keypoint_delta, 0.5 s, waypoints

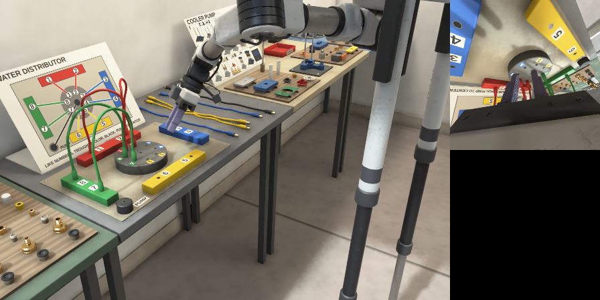R -167 544 1171, -48 84 -25, 29 -12 -95, 26. Base. Camera 641, -1 47 88, 100 2 0

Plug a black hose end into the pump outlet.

R563481635620537508587527506 B500500500
